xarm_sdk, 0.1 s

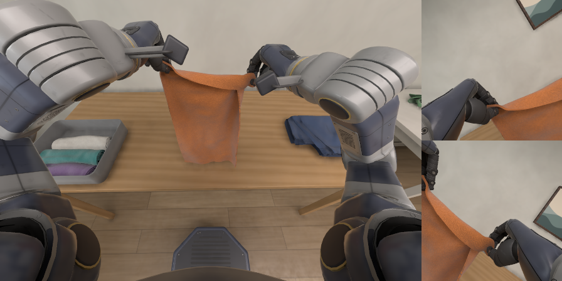R 472 -115 1227, 56 20 -81, 80 13 58, 1, tips 14 44 122, 22 59 125, 5 59 125, -13 54 122, -28 56 109. L 470 111 1266, 58 -10 -81, -81 -1 -59, 0, tips 16 -39 125, 22 -50 126, 4 -51 127, -13 -47 122, -27 -49 109. Base. Head 0 52. Camera 108 -1 1424, 62 0 -79, 0 -100 0
right.set_servo_cartesian([471.9, -115.3, 1226.7, 144.1, -5.3, 102.7])
right.set_gripper_position(5)
right.move_thumb(14.0, 43.6, 121.6)
right.move_index(21.6, 59.4, 124.8)
right.move_middle(4.8, 58.9, 125.0)
right.move_ring(-12.5, 54.3, 121.5)
right.move_little(-27.8, 56.4, 109.2)
left.set_servo_cartesian([469.8, 111.0, 1265.6, -143.9, -4.8, -92.8])
left.set_gripper_position(0)
left.move_thumb(15.9, -39.3, 124.6)
left.move_index(21.9, -50.0, 125.6)
left.move_middle(3.8, -50.8, 127.1)
left.move_ring(-12.7, -47.3, 121.7)
left.move_little(-27.2, -48.5, 109.5)
base.move(0.0, 0.0, 0.0)
head.move(-0.1, 51.7)

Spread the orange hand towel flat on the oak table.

right.set_servo_cartesian([482.1, -108.5, 1219.4, 144.1, -5.3, 102.2])
right.set_gripper_position(0)
right.move_thumb(18.3, 63.2, 112.1)
right.move_index(20.4, 46.1, 119.6)
right.move_middle(4.9, 51.2, 121.5)
right.move_ring(-12.5, 54.2, 121.5)
right.move_little(-27.7, 56.3, 109.2)
left.set_servo_cartesian([480.1, 117.2, 1258.1, -144.0, -4.9, -92.8])
left.move_thumb(18.4, -68.5, 111.2)
left.move_index(18.7, -31.1, 117.6)
left.move_middle(4.9, -39.7, 120.8)
left.move_ring(-12.7, -47.7, 121.7)
left.move_little(-27.1, -48.5, 109.5)
base.move(0.1, 0.2, 0.0)
head.move(0.0, 51.7)
